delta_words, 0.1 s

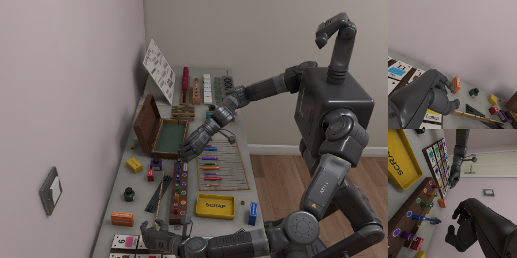R -32 808 1011, -74 66 8, -17 -7 -98, 7, tips 17 31 107, 18 63 107, 6 44 74, -10 40 66, -21 39 60. L -126 887 754, -24 34 91, 97 0 26, 12, tips 15 -28 125, 15 -66 125, 6 -43 74, -10 -41 66, -21 -39 60. Base. Camera 980, 1 56 83, 100 -2 0

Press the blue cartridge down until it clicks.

R right 3 down 2 away 4 tipnear 4 cw 4 tipright 16i500500500m500500500r500500500l501500499 L right 0 close 1t500500500i500500500m500500501r500500500l501500499 B500500500
